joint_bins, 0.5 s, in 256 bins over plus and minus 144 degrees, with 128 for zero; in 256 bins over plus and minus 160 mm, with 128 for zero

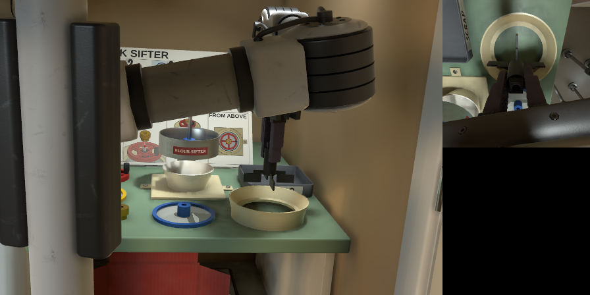R joints 79 102 -85 99 -78 93 -103, 692 -247 981, 1 -1 -100, -83 -55 -1, 22. Torso joints 620. Base. Camera -232 -350 1221, 95 20 -25, 22 -97 6

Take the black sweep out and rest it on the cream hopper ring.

129 127 127 129 127 127 128 0 128 128 128 128
